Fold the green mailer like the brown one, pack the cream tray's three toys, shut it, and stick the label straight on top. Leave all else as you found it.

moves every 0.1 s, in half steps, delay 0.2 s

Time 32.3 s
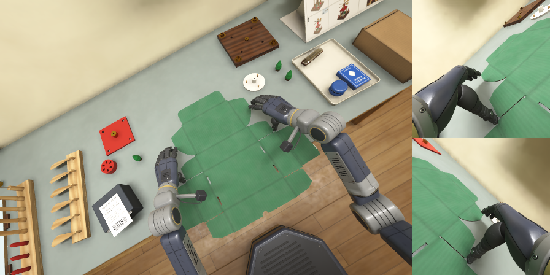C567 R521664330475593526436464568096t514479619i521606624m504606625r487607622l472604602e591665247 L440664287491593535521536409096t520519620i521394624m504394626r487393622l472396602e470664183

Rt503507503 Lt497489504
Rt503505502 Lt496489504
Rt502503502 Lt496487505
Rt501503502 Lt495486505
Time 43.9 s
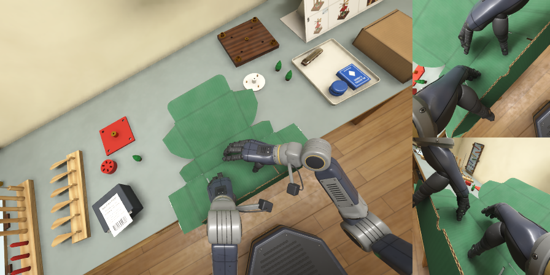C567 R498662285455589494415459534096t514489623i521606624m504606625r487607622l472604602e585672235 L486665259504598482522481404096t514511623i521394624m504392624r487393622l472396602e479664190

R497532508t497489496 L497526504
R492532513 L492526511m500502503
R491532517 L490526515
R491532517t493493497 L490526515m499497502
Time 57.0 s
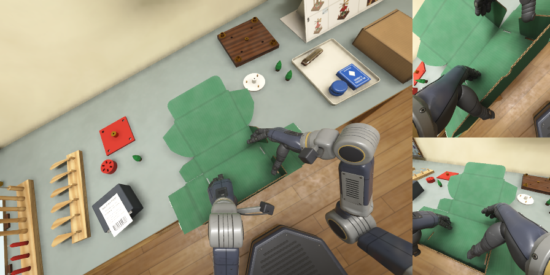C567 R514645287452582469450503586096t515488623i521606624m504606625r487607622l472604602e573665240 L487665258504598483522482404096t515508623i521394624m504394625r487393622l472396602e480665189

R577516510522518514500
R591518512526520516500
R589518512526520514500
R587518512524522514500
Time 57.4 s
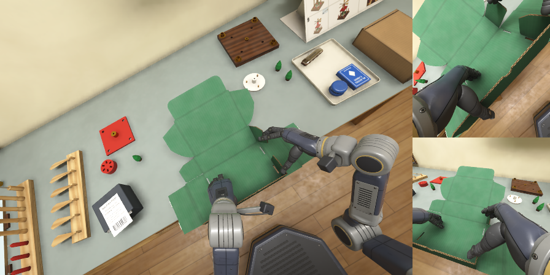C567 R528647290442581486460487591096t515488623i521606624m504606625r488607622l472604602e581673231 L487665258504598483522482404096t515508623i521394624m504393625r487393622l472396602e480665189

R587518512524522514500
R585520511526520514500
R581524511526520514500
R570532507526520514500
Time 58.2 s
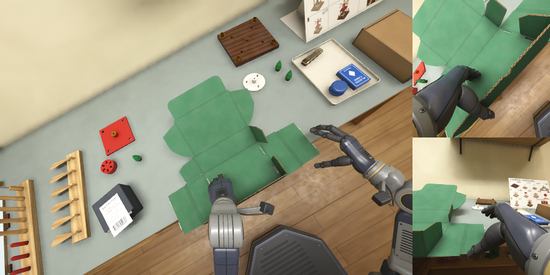C567 R560658294430561536496446584096t515488623i521606624m504606625r488607622l472604602e600680188 L487665258504598482522482404096t515508623i521394624m504393625r487393622l472396602e480665189

R516548502520516513500 Lm500491500
R508542511517516511500
R491530533509512506500
R476508549502502502500 Lm500492500
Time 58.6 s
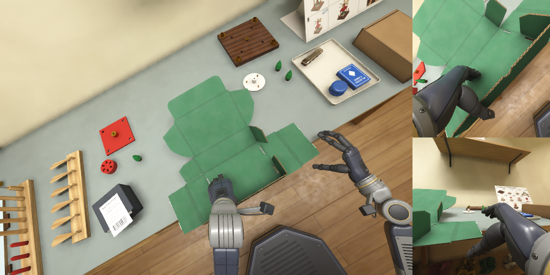C567 R565668295431548554512434574096t515488623i521606624m504606625r488607622l472604602e606676174 L487665258504598482522482404096t516508623i521394624m504393625r487393622l472396602e480665189

R475478545491494505500e471520558
R483458534480490509500
R490448525474486512500
R489446519472482512500
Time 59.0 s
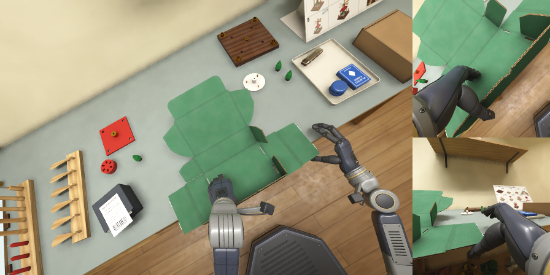C567 R560666303428547551513437576096t515487623i521606624m504606625r487607622l472604602e603679182 L487665258504598483522482404096t516508623i521394624m504393625r487393622l472396602e480665189

R482454511472480512500 Lm500493500
R472462508472478512500
R467468505472476510500t500502501 Lm500494500
R465470505474476508500
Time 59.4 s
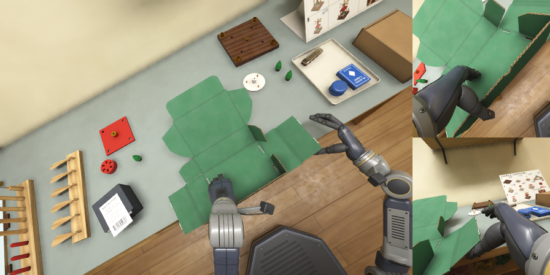C567 R557656306418548530507455589096t515487623i521606624m504606625r487607622l472604602e597682198 L487665258504598483522482404096t516508623i521394624m504392625r487393622l472396602e480665190

R463476506476474508500t501502501
R458482510476474508500 Lm500495501
R455488513476472508500t503502501
R453494515477472504500 Lt499499501
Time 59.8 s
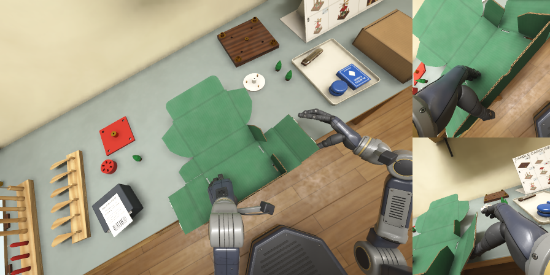C567 R549649306411546504491473596096t513487623i521606624m504606625r487607622l472604602e593680214 L487665258504598483522482404096t516508623i521394624m504392625r487393622l472396602e480665189

R452500519478472499500 Lm501496501
R454506525477474494500t503501501 Lt498498501
R459512532478476488500
R462514535478478482500 Lt499498500
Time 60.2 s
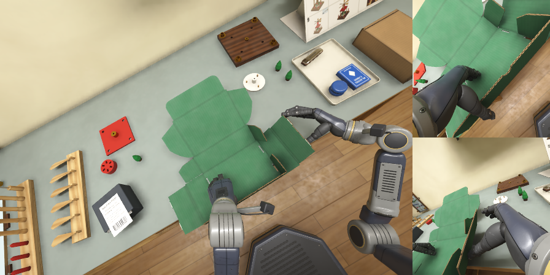C567 R538648309413542474468493594096t514488623i521606624m504606625r487607622l472604602e589673234 L487665258504598483522482404096t516509623i521394624m504392625r487393622l472396602e480665189

R464516537479480478500 Lt499499499m501496500
R466520537479480477500
R466520537479480477500t502502501 Lt499499500
R464518535481480479500 Lm500496501
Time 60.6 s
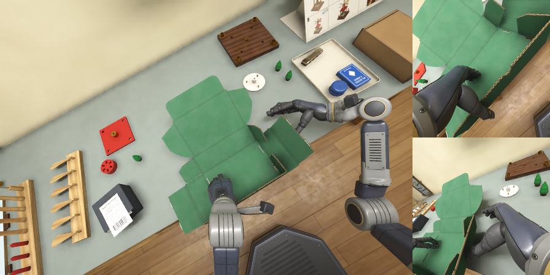C567 R531652316427548452452514587096t516488623i521606624m504606625r487607622l472604602e587662250 L487665258504598483522482404096t515508623i521394624m504393625r487393622l472396602e480665189

R459518530483482481500
R457516518484486483500
R458508499491494491500 Lm501497501
R464494484498500502500
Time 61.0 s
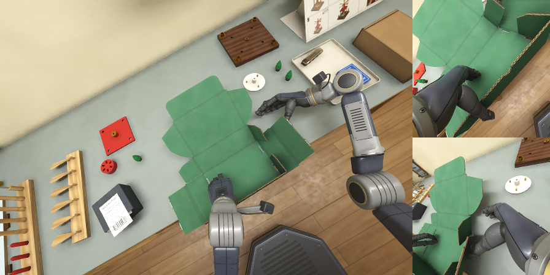C567 R525656322440550437444531577096t515488623i521606624m504606625r487607622l472604602e585649261 L487665258504598482522482404096t515509623i521394624m504393625r487393622l472396602e480665190

R483476479500504512500 Lt500499500
R503464478501506518500
R519462467506506525500t501500500 Lm501497502
R531468456510506528500t501499500
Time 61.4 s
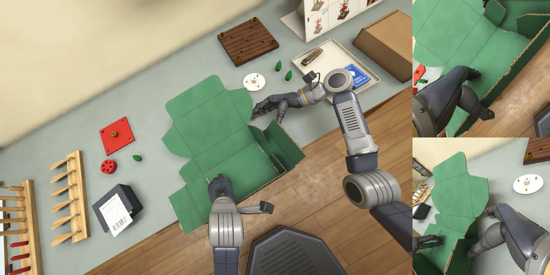C567 R520651318438545436443529576096t516490624i520605624m504606625r488607622l472604602e582649260 L487665258504598482522482404096t516508623i521394624m504393625r487393622l472396602e480665190

R534478453512502526500t500498499i502501500
R533486455512500524500 Lt499499501
R529490458515502523500t500498499
R518492462515506521500
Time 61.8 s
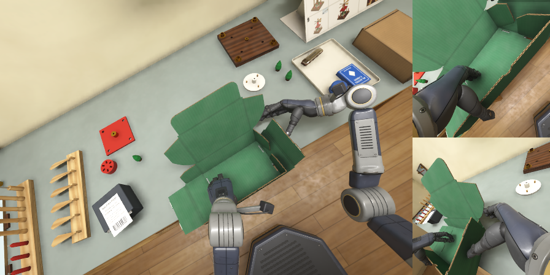C567 R527646309428537441441511580096t515488623i521606624m504606625r488607622l472604602e584661250 L487665258504598483523482404096t516508623i521394624m504393625r487393622l472396602e480665190

R488492474510514514500i501499500
R461492488507520507500
R448492494507526505500 Lm501498501
R446496496507528505500i503501500 Lt499499499
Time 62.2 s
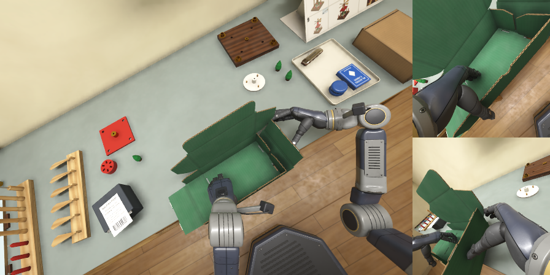C567 R527644304420534451447498585096t516487622i520605624m504606625r487607622l472604602e585668242 L487665258504598483523482404096t516509623i521394624m503393625r487393622l472396602e480665190

R446504498510530504500
R452516498510530504500t499501501i504501500 Lt499500500m504500502
R463528492505524505500t499503501 Lt499500500m505502502
R472536483499514508500i504497501
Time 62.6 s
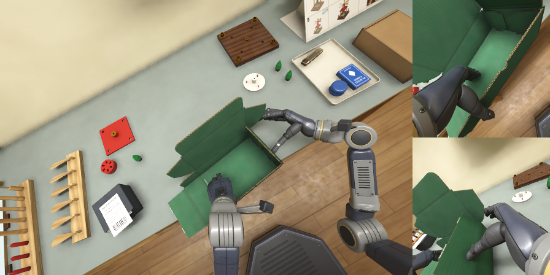C567 R517645306409532476472491595096t516483621i520608623m504606625r488607622l472604602e583674229 L486665258504598483523483404096t515508623i521394624m501390624r487393622l472396602e480665190

R479536478492498511500t498506502 Lt500499500m505504503
R485532479490486511500t497504501i501495502 Lm504505503
R490534486495488505500t495501499i501494502 Lt501500500m504506503
R491534493500494502500t494497498i500492503 Lm503507503
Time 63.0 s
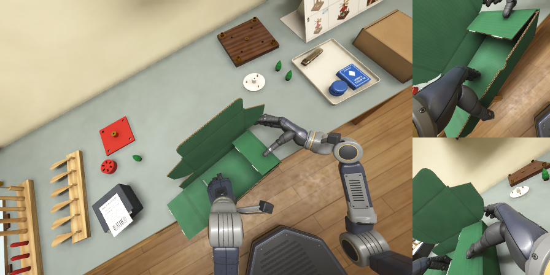C567 R515650303406524476474494596096t519490624i523611622m504606625r488607622l472604602e584677223 L486665258504598483523483404096t515508623i521394624m504389625r487393622l472396602e480665189

R493524495t492494497i499492503 Lm503508503
R495516495t490493497
Rt488495497i499494502 Lm503509503
Rt487496497 Lm502510503
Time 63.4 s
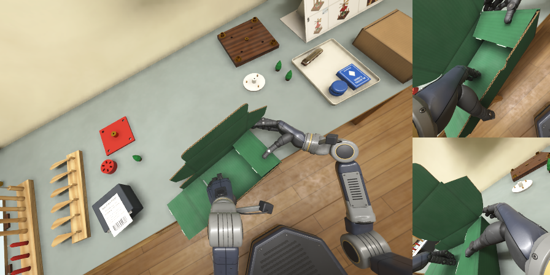C567 R514653303406522474472494596096t521490623i523606624m504606625r487607622l472604602e585677222 L486665258504599483523483404096t516508623i521394624m505390625r487393622l472396602e480665189

Rt486496497i499496501
Rt486496497 Lt499499500m502510503
Rt486497497 Lm502511503
Rt485497497
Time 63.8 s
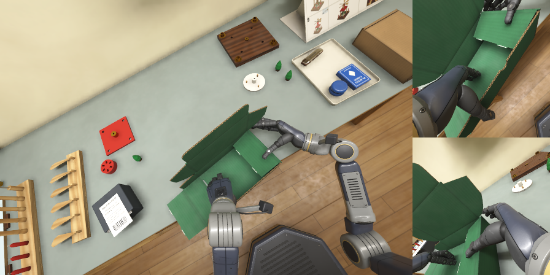C567 R514653303406522474472494596096t520489623i521604625m504606625r487607622l472604602e585677222 L486665258504598483523483404096t516509623i521394624m505391625r487393622l472396602e480665189

Rt484497497
Ri500498501 Lm501510503
Rt484497497 Lt499499500m501511503
Rt483497496
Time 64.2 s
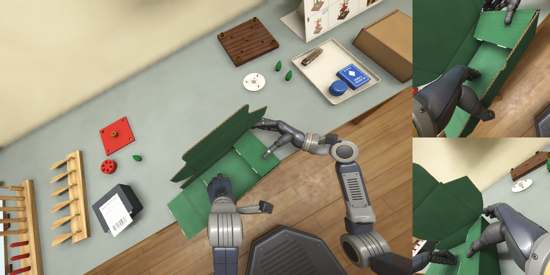C567 R514653303406522474472495596096t518490623i521605624m504606625r487607622l472604602e584677222 L486665258504598483523483404096t516508623i521394624m505392625r487393622l472396602e480665189

Rt482497496 Lm501511504
Lt498500500
Rt487496497i501497501
Rt490495497 Lm500512503
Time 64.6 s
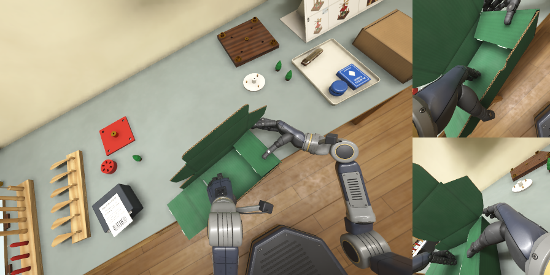C567 R514653303406522474472495596096t517490623i520605624m504606625r487607622l472604602e584677222 L486665258504598483523483404096t516508623i521394624m505392625r487393622l472396602e480665189

Rt489496496
Rt494495497i501498500
Rt490496497i501498500 Lt500499501
Rt492496497
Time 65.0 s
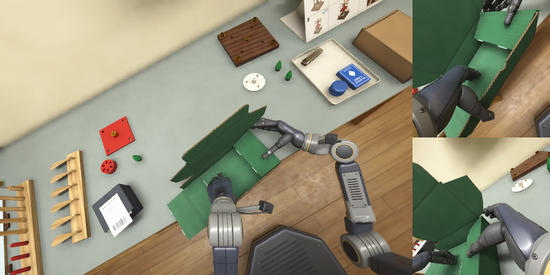C567 R514653303406522474472495596096t518489623i521605624m504606625r487607622l472604602e585677222 L486665259504599483522483404096t515509622i521394624m504393625r487393622l472396602e480665189

Rt492496497
Rt493495497i501497501
Ri500495502
Ri500493502 Lt500498500m501512503
Ri500492502
Ri500492502
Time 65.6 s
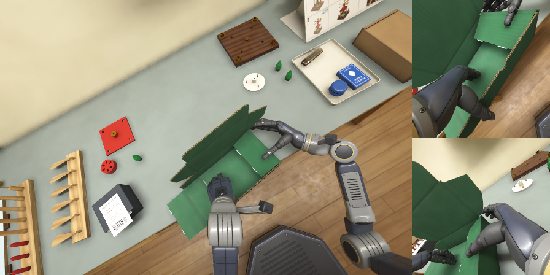C567 R514653302406522474472494596096t520489622i522605624m504606625r487607622l472604602e585677221 L486665259504599483522483404096t515510623i521394624m504393625r487393622l472396602e480665189

Ri500491502 Lt500499500
Ri499490503
Ri499489503
hold
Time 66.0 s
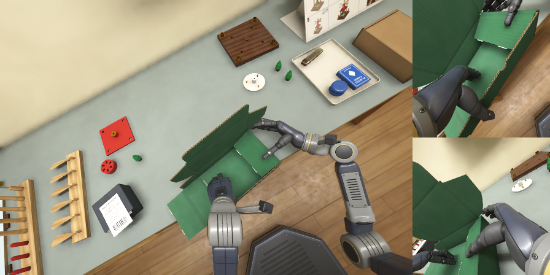C567 R514653303406522474473494596096t520488622i521602625m504606625r487607622l472604602e585677221 L486665259504599483522483404096t515508623i521394624m504393625r487393622l472396602e480665189

Ri501494501
Ri501497500
Ri502500500
Lt500499500m500512503
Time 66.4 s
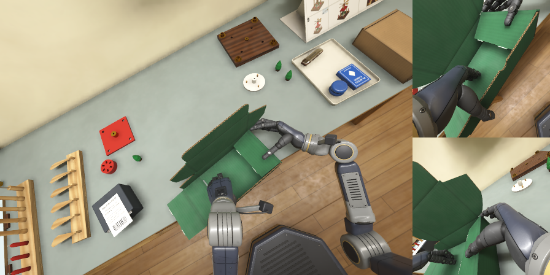C567 R514654302406522474472495596096t521488622i520594627m504606625r487607622l472604602e585678221 L486665259504599483522483404096t515509623i521394624m504393625r487393622l472396602e480665189

Ri502503500 L504524490
L507506491491498493500
Ri502504499 L511480492500494490500
Rt491495498i502505499 L515464504510486489500
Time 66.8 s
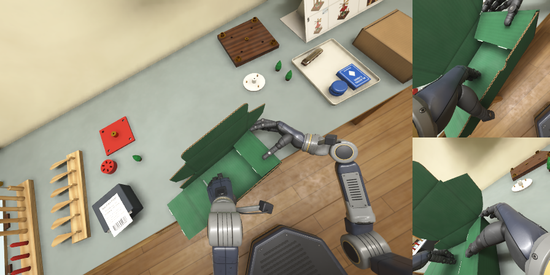C567 R514654302406522474472495596096t521489622i520593627m504606625r487607622l472604602e585678221 L486665258504598483522483404096t516508622i521394624m504393625r487393622l472396602e480665190

Ri501507498 L521460523519478493500t500503501m500495499
Ri501507498 L525468532523476494500t500504501m500490498
Rt490495497i501508498 L527472535525476494500m500490497
L527474535527474494500t500501500
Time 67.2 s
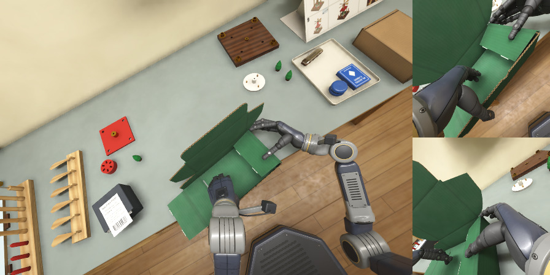C567 R514654302406522474472495596096t521488623i521594627m504606625r487607622l472604602e585678221 L491658262512599495533491406096t515510623i521394624m504401628r487393622l472396602e482664192

Ri501504499 L527474535527474494500
L529476535525474494500
Ri501500500 L531480537525474494500
Ri500499500 L537492538524478492500
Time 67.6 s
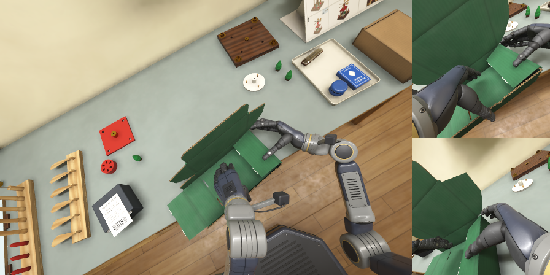C567 R514653302406522474472495596096t521487622i521601625m504606625r487607622l472604602e585677221 L496652271515597518551508414096t515512623i521394624m504394625r487393622l472396602e487665193

Ri500498501 L545506535518484489500
Ri500497501 L548520532514488490500
Rt499498499i500499500 L543534525509490491500t504496501
Rt497500500i499500500 L532546513t503495502e509516479
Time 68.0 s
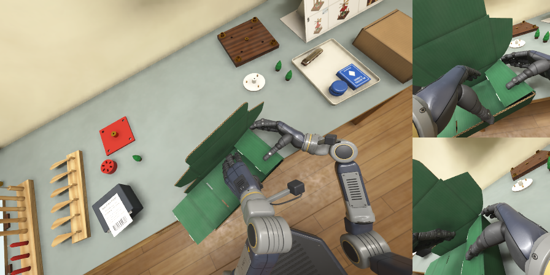C567 R514654302406523474472494596096t516484620i522601625m504606625r487607622l472604602e585678221 L505651280518592535564516425096t513515622i521394624m504394625r487393622l472396602e492666194

Rt497501500i499504499 L522556503500500498500t502491503e502520472
Rt500502501i500505499 L520562499494502497500t502488505
Rt497503501 L524572500492504497500t500484506
Rt495504501 L519572505494504499500t496479507
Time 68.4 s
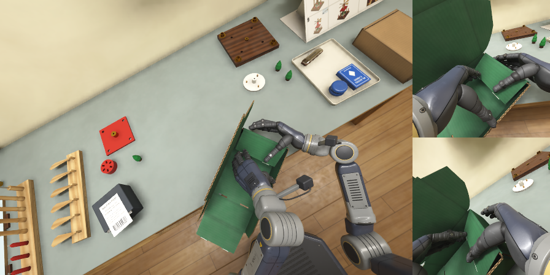C567 R514653301406523474472493596096t516482620i521603625m504606625r487607622l472604602e585677221 L511656281523590537567513427096t519524618i520393624m504394625r487393622l472396602e494668191

Rt495505502i500501500 L513566508t494475509
Rt494505502 L513566510497500508500t492472509i501501500
Rt494505502 Lt491470509
Rt493506501 Lt490468509
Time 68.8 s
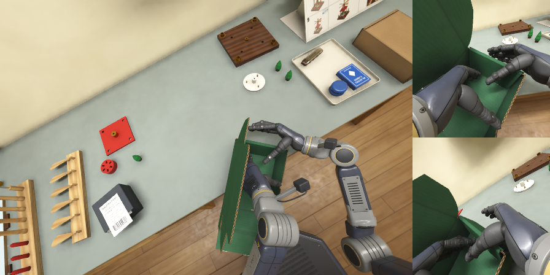C567 R513652300406524475472493596096t519483621i521605624m504606625r487607622l472604602e585677221 L513660280528590535566509425096t524525618i520394624m504394625r489391621l472396602e494670189

Rt493506501 L512564514t489465509i502499500r497503502
Rt493505501 Lt487464509i502500501r497504502
Lt486462508i502500500r497505503
Lt485461508i502499500r497506503
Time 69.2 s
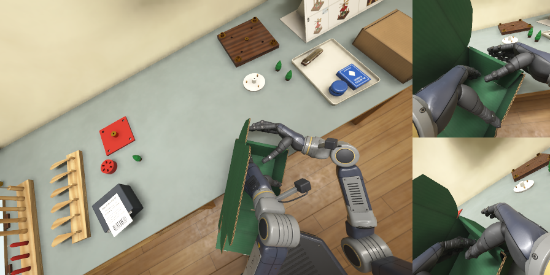C567 R513652300406525475473493596096t519487622i521605625m504606625r487607622l472604602e585677221 L514660279528590534566508425096t523524618i521395624m504394625r489390620l472396602e494669190

Rt493504502 Lt484460508r498507503
Lt483460507i501496498r498509503
Rt493505502 Lt482459507i501496498
Rt488507501 Lt482458506r499510503
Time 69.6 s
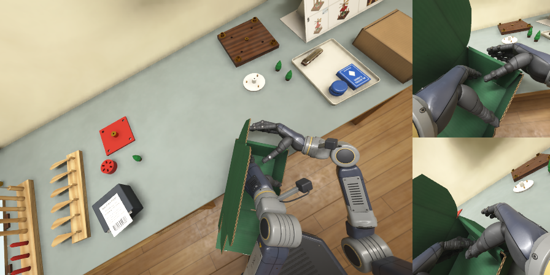C567 R513652300406525475473493596096t521485622i521605625m504606625r487607622l472604602e585678221 L514660279528590534566508425096t521522619i521397625m504394625r487389621l472396602e494669190

Rt490507501 Lt481457506i501495498
Lt480457506i501494498r499508502
hold
Lt480458505i501494498
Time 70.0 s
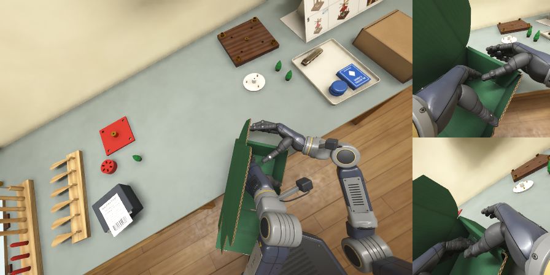C567 R513651300406525476473494596096t523488623i521605625m504606625r487607622l472604602e585678221 L515660279529590533566507425096t519521620i521397625m504394625r487394622l472396602e494669191

Rt489501500 Lt481458505r499503501
Li500496498r499502501
Lt481458504r499501501
Lr499500501
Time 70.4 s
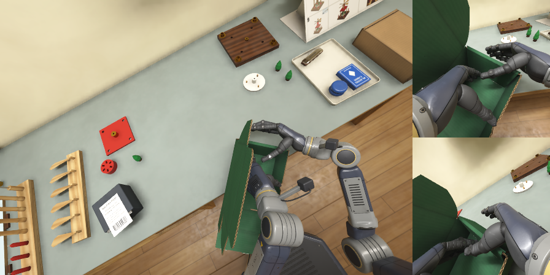C567 R513651299406525476473494596096t523490623i521605625m504606625r487607622l472604602e585678221 L515660279528590533566506425096t516519620i522393624m504394625r487397622l472396602e495669191

Rt489502499 Lt482457504i500497499
Lr499498500
Rt489502499 Lt485459503r499497500
Rt493503501 Lr499497500
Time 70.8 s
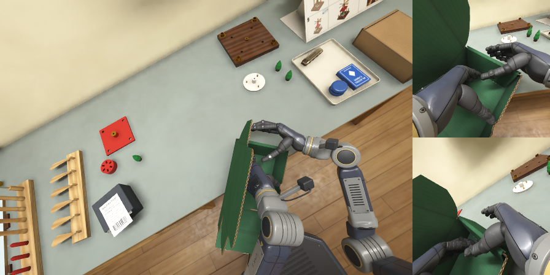C567 R513651300406525476473494596096t521490623i521605625m504606625r487607622l472604602e585678221 L515660279528590533566506425096t513517621i521394624m504394625r488397623l472396602e495669191

Rt493504501 Lt486459503r499496500
Li501499500r499496499
Rt491505501 Lr499496499
Lt487460503r499495499
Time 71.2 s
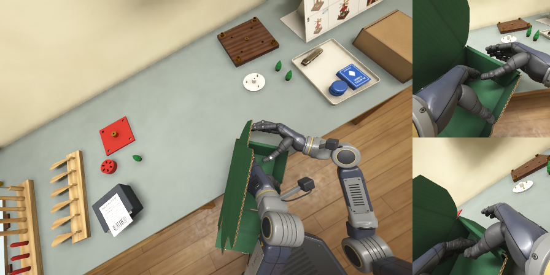C567 R513651299406525476473494596096t524489622i521605625m504606625r487607622l472604602e585678221 L515660279528590532566506425096t513515622i521392623m504394625r488396623l472396602e495669191

Li501500500
Lt487461503i501501500r499494499
Lr499493498
Lt487462503
Li501502501r498492498
Li501503501r498492498
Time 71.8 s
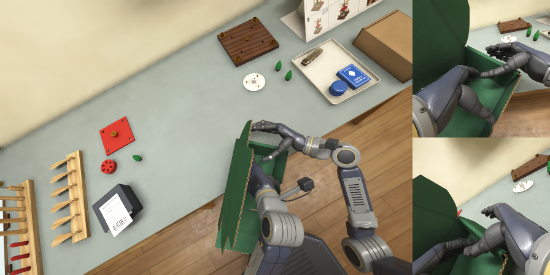C567 R513651299406525476473494596096t525491622i521605625m504606625r487607622l472604602e585678221 L515660279529590532566506425096t513515622i521393623m504394625r488396622l472396602e495669191

Lt488463503i501502501r498491497
Lt488464504
Lr498490497
Lt488465503i500500499
Lt488466504r498489497
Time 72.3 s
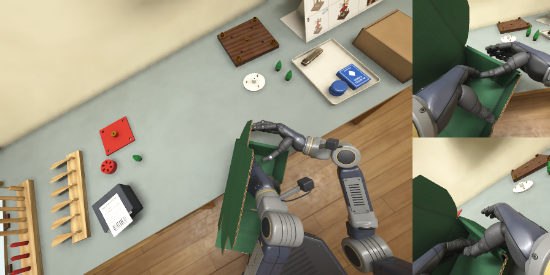C567 R513651299406525476473494596096t525491622i521605625m504606625r487607622l472604602e585678221 L515660279529590532565506425096t514515622i522396625m504394625r488396622l472396602e494669191

Li500501500
Li500504502r498488497
Li500506502
Lt488467504i500506502r498487496
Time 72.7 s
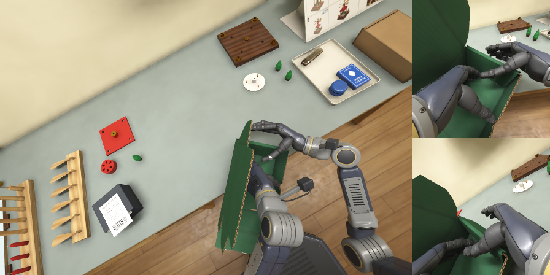C567 R513651299406525476473494596096t525491622i521605625m504606625r487607622l472604602e585678221 L515660279529590532565506425096t514515622i521397625m504394625r488396622l472396602e494669191

Lt489467504r498486496
Li500502501
Li501500500r497485495
Li501498499
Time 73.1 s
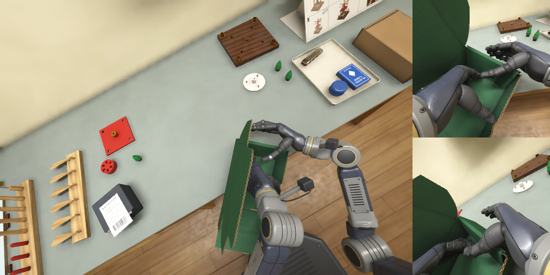C567 R513651299406525476473494596096t525491622i521605625m504606625r487607622l472604602e585678221 L515660279529590532565506425096t514515622i521403627m504394625r488396622l472396602e494669191

R500530524 L495566517499498508500t489468504i501497499r497484495
R498532526 L491560519493498505500i500496499r497484494
R495532530 L489554520490500502500t490469504i500497499r497484494
R493534529 L487546520488500500500r497484494
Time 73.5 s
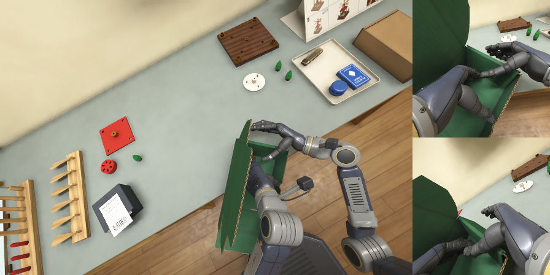C567 R513651300406525476473494596096t525491622i521605625m504606625r487607622l472604602e584677222 L515660279531591529566502424096t514514622i521402626m504394625r488394622l472396602e494668193

R493534529 L485540516484498498500r497488496
R494534527 L484530512482498497500t489469504r497494498
R494534523 L484524510484500498500t489470504i501499500r498497499
R493532521 L486520510484500498500t488471504i501500500r501507503
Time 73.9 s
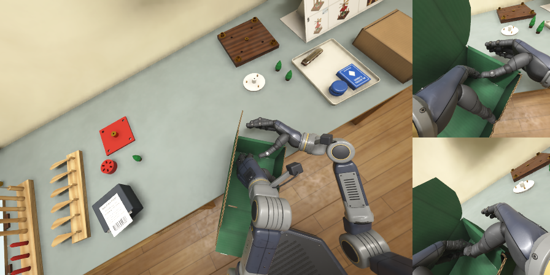C567 R511653304406525475473494596096t525491623i521605625m504606625r487607622l472604602e583677224 L514660281539591515565485425096t515514622i521402626m504394625r485379617l472396602e494663199

R493532517 L489522508484500498500i500501500r502511504
R492530515 L491524509486500498500t488474503r502511504
R492524511t492502500 L495510507488502496500t504508499i500501500r501508502
R493528507 L497508504488502496500t510522498i500501501r501506502
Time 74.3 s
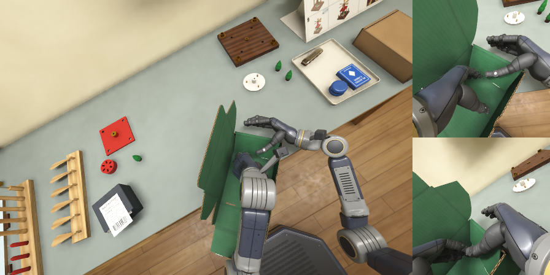C567 R510656307407525474472495596096t520491623i521605625m504606625r487607622l472604602e582676226 L511661283544590503564471429075t504488626i521403626m504394625r487388620l472396602e493658204

R493528507 L499508504490502496500t510522497i500502501r500507502
L500510502r499507502
R493528505 Lr499508502
hold
